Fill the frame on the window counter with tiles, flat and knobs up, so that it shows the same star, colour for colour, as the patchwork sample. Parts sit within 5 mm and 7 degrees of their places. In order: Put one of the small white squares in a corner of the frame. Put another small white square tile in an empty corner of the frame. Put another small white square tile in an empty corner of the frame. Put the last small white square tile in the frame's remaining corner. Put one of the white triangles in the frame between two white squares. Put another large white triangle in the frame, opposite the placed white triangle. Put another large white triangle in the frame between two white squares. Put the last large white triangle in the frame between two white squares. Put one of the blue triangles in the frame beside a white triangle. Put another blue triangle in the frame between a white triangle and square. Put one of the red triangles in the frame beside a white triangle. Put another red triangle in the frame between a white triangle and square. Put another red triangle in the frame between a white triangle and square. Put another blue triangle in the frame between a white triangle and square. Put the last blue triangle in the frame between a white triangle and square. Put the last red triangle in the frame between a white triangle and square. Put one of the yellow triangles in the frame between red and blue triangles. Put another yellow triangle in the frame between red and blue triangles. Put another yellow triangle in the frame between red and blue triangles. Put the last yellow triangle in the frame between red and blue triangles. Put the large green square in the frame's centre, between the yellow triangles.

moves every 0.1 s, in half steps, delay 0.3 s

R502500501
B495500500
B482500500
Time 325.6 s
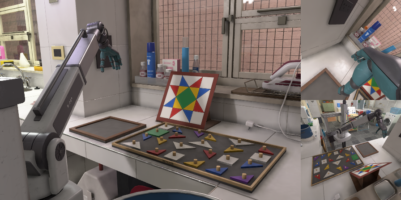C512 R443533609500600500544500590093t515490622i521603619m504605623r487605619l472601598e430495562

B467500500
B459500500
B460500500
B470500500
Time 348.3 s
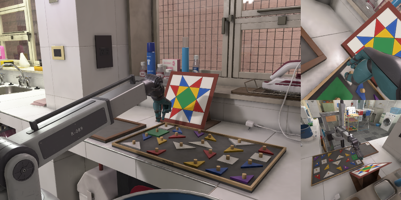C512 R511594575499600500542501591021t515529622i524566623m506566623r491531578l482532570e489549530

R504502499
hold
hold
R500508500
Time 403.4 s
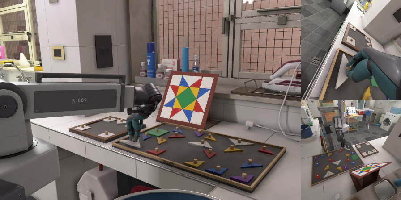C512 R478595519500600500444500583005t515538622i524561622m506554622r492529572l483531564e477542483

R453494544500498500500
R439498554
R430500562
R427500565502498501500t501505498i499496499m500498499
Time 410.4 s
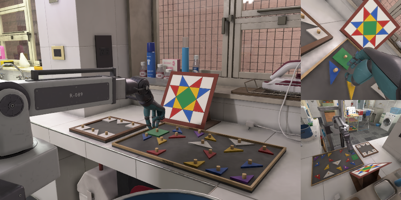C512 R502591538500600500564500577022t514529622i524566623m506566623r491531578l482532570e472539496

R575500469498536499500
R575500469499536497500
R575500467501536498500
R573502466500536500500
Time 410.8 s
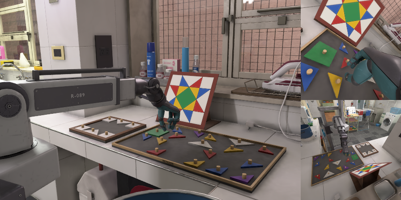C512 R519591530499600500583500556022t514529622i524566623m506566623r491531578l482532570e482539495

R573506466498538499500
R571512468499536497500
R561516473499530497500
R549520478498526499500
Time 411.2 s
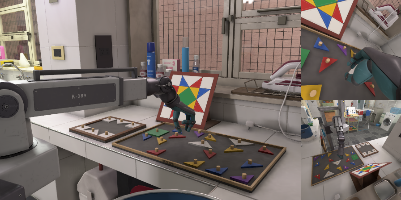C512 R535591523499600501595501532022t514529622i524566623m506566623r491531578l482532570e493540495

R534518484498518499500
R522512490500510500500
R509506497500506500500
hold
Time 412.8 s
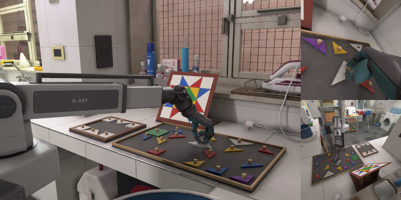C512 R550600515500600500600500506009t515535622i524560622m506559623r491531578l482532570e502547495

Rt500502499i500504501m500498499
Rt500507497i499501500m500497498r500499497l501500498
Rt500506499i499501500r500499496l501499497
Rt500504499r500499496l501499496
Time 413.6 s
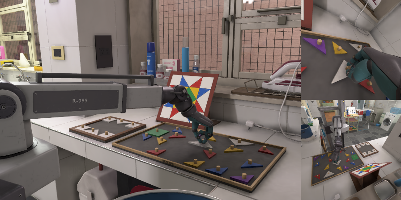C512 R550600515500600500600500506003t515540621i523564623m506552622r492530575l482531566e502547495

R495458503500498500500i499497499m500499500r500500497
R490460505500494500500
R477470514498488499500
R461484523500480500500
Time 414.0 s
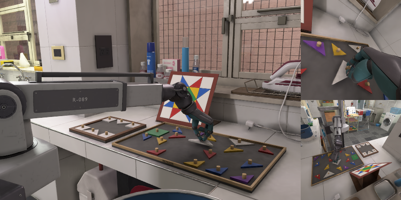C512 R549595515500600500600500506003t515540621i524563623m506552622r492530572l483531564e502542495

R446492531500472500500
R436498537500468500500
R433500540500466500500
R433500540500464500500
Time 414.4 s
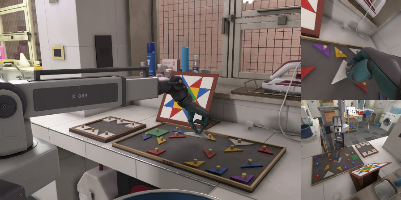C512 R543590519500600500598500519002t515539621i523563623m506551622r492530571l483531563e495538496

R433500540501464503500t501504499
R431502539501466503500l501500500
R431502539500466500500r500500498
R431500539500464500500
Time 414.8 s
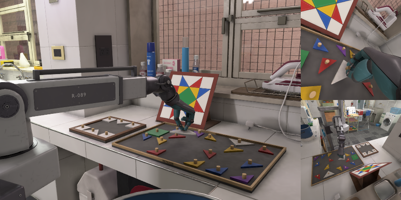C512 R528589527501600500590499544002t515539621i523563623m506551622r492530571l483531563e484538496

R433500540501464503500
R433500540501466503500
R433500540499466502500
R431502539499464502500
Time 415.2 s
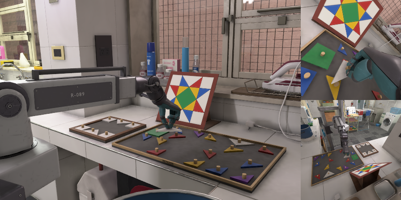C512 R512589536501600499575500566002t515540621i523563623m506551622r492530571l483531563e475538498

R431502539501464503500
R433500540501466503500
R433500540501464503500
R433500540501464503500
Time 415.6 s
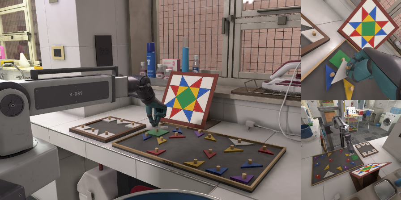C512 R497589544501600499555500584002t515540621i523563623m506551622r492530570l483531563e467538501

R433500540499466502500
R433502540499466502500
R431506539501464503500
R434510538501464503500
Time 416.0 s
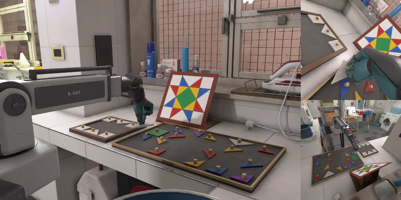C512 R481589553500600500530500595002t515540621i523563623m506551622r492530570l483531563e461538507

R443512535501470503500
R456514528499478502500
R469514520500484500500
R482510511502490501500t500503499i500497500m500501501
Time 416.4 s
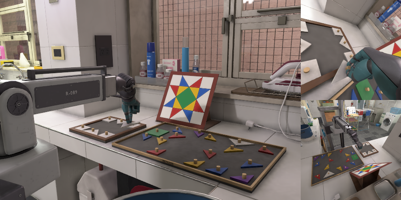C512 R466591561501600500504500600002t515540621i523563623m506551622r492530570l483531563e455539514

R494506506
R499502502499498502500
Rm500499500
hold
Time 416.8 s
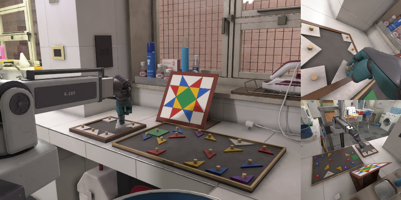C512 R460593565501600500494500600002t515540621i524563623m506552622r492530570l483531563e453541516

R502500501500502500500
R503508499502508501500
R503518499504514501500
R503518499502512501500
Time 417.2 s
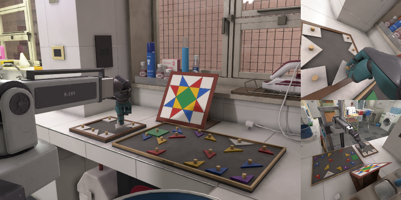C512 R460593565500600500493500600002t515540621i524563623m506551623r492530570l483531563e453541516

R503514499
R502514501
R502514501
R503510499
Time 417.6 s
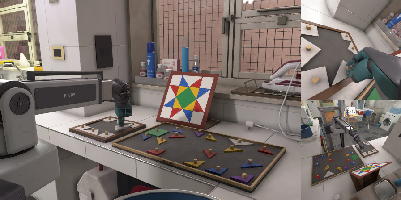C512 R460596564500600501501499600002t515540621i524563623m506551623r492530570l483531563e452544515

R504506499
R504504499
R503504499t501503499r500500499l500500501
Rt500501500i500499500r500500499
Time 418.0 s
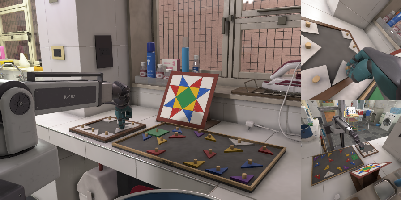C512 R460599564500600501501499600002t515540621i524563623m506551623r492530570l483531563e452546515

Rt500499500i500501500m500501500r499500500l501500500
Rr499500500l501500500
Rt500499500i500501500m500502500r501500500
Rt500499500i500501500m500502500r501500500
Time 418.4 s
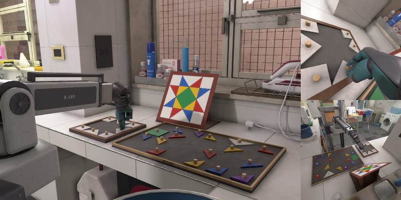C512 R460600564500600501501499600003t515539622i524563623m506551623r492530571l483531563e452546515

Rt500497500i500503500m500504500
Rt500493500i500506500m500508500r499500502l500500502
Rt500493500i500504500m500511500r499501503l499501505
Rr499501503l499501505
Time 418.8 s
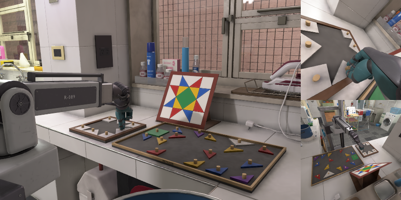C512 R460600564500600501501499600007t515537622i524565623m506554623r493530571l483531563e452546515

Ri500499499r499501503l500501505
Ri500498499r500501503l500501502
Ri500497500l500501502
Rr500500501l500501502
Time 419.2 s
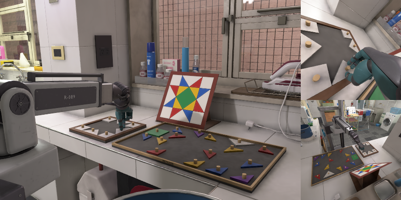C512 R460600564500600501501499600020t514531621i524568623m506565623r491531576l482531568e452546515

hold
hold
R502486501t501498500m500501500
R502472501
R505468497i500501500
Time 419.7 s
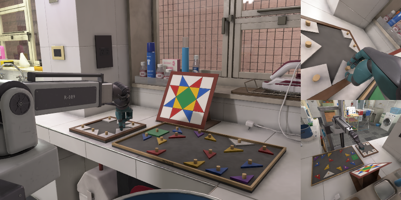C512 R460600564500600501501499600020t514531621i524566623m506565623r491531578l482532570e452546515

R512468495500504500500
R528476492500508500500
R545486485499514502500
R563494478499520502500
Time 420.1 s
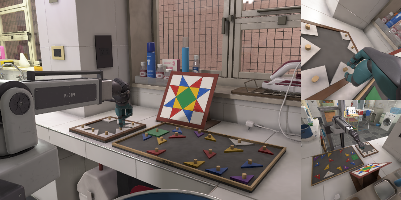C512 R461594564500600501502499600022t515529622i524566623m506566623r491531578l482532570e452541514

R578500472500524500500
R588502467498528499500
R593500464498530499500
R597500463499530497500
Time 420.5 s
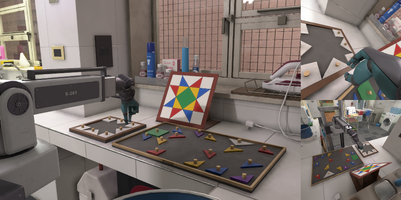C512 R472591560499600501514499599022t515529622i524566623m506566623r491531578l482532570e460539510

R597500463499530497500
R597500463500530500500
R597500463500530500500
R597502465499530497500
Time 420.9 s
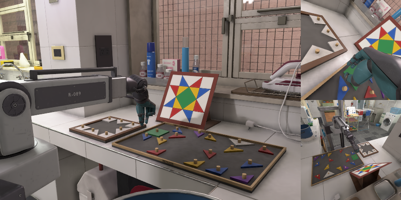C512 R493591551499600501536499593022t515529622i524566623m506566623r491531578l482532570e472539505

R597502465499532497500
R597500463498532499500
R597500463498530499500
R597500465499530497500
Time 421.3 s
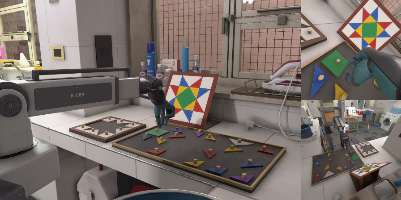C512 R514591543499600501557500582022t515529622i524566623m506566623r491531578l482532570e486539501

R597500465499530497500
R597500465499530497500
R597498465499532497500
R595498465501532498500
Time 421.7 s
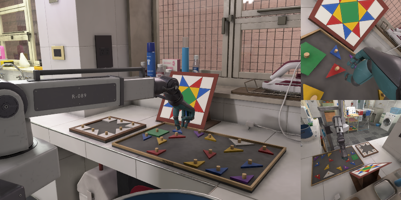C512 R536591535499600501574500567022t515529622i524566623m506566623r491531578l482532570e501539498

R597500463501530498500
R597500465498530499500
R594500467498530499500
R589504469499528497500
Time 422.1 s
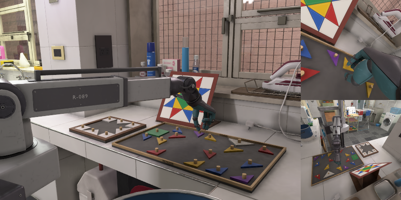C512 R557591526499600501588500547022t515529622i524566623m506566623r491531578l482532570e516539496

R580510473499526497500
R564516476499522497500
R550518482499516497500
R535516490501512498500
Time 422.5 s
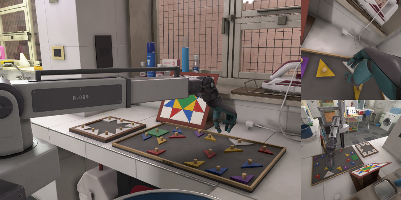C512 R577592519499600500596501527022t515529622i524566623m506566623r491531578l482532570e532540496

R521512494500508500500
R509508497
hold
hold
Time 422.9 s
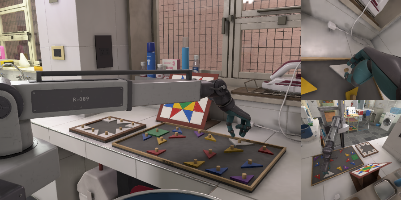C512 R587595515500600501599500516022t515529622i524566623m506566623r491531578l482532570e539543496

hold
hold
R499508504
R499518504t500501500i500497500m500499500
R499520502t500504500i500494499m500495500
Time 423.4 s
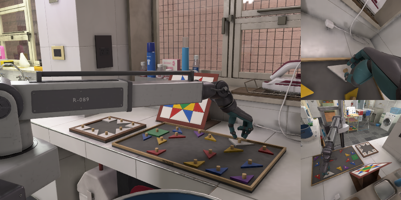C512 R588596515500600500599500515022t515529622i524566623m506566623r491531578l482532570e540544496

R499514502i500494499
R499508502t500504500i500496499m500495500
Rt500503500m500495500
Rt500503500m500495500
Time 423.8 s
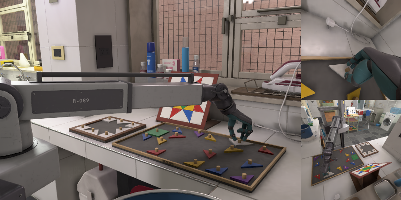C512 R588600515500600500599500515017t515531622i524562623m506563623r491531578l482532570e539547496

Rt500503500m500495500
Rt500504500m500495500
Rt499499500m500500499
Rt500503499i500503501m500499499r500500499
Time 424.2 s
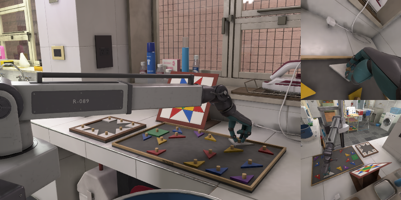C512 R588600515500600500599500515009t515535622i524559622m506557623r491531578l482532570e539547496

Rt500504499m500498499r500499496l501499498
Rt500504499l501499496
Rt500503499i499499500m500498500r500499496
R500496500t500503499m500498499r500499496l501500497
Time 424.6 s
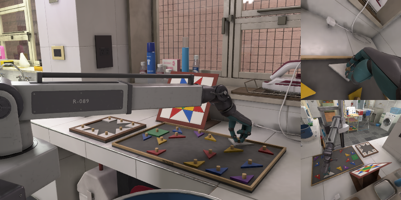C512 R588600515500600500599500515007t515536622i524562623m506555622r491531578l482532570e539547496

R500482500i500498499r500499496
R499466502
R494458505m500499500r500500497l501500499
R487460507500496500500
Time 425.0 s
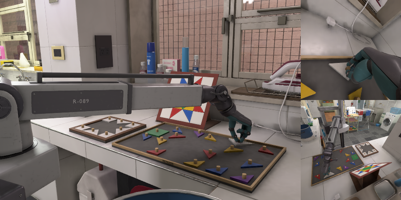C512 R588599515500600500599500515004t515538621i523563623m506553622r492530573l482531565e539546496

R475472513500492500500i499498500
R457482522500488500500
R437492533500482500500
R420498540500478500500
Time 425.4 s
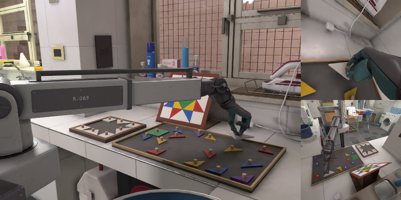C512 R586591516500600500599500517004t515539621i524563622m507552622r492530571l483531563e537539496

R410500545500476500500
R405500550500472500500
R403500549499472502500t500503499
R401502549499472502500r500500498l501500500
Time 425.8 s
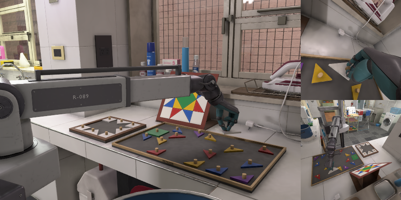C512 R571589523500600500595500531004t515539621i523563623m506552622r492530571l483531563e522538499

R403502549499472502500
R403500549499472502500i500497499
R403500549501472503500
R403500549502472501500
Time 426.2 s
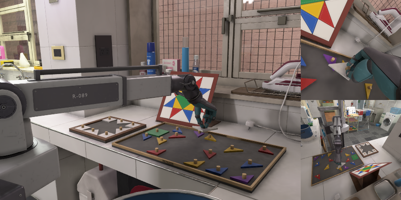C512 R549590534501600499586500551003t515539621i523563623m507552622r492530570l483531563e505538503

R402500551500472500500
R402500551499472502500t501503499i499498500
R405500550501474503500l501500500
R405500550501474503500
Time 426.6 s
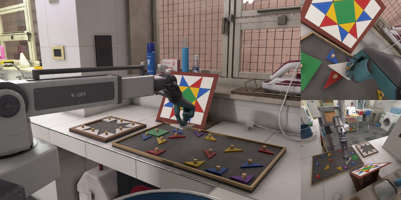C512 R527589545501600500573499568003t515539621i524562622m507552622r492530570l483531563e489538508

R403500549499472502500
R402500551499472502500
R402500551501472503500
R405502550501472503500
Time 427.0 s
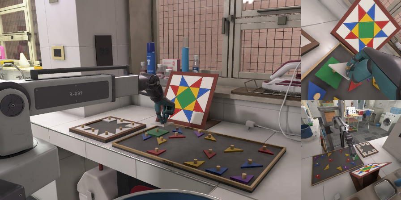C512 R505589556501600500558500581003t515539621i523563623m507552622r492530570l483531562e474538513

R405502550501472503500
R402500551499472502500
R402500551499472502500
R405500550501472503500
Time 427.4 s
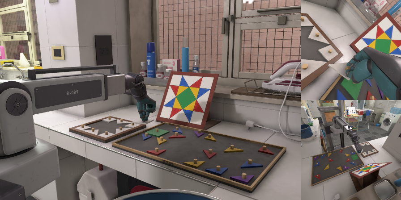C512 R483590566501600500539500592003t515539621i523563623m507552622r492530570l483531562e460538520

R405500550501472503500
R403500549499472502500
R403500549499472502500
R405500550501472503500
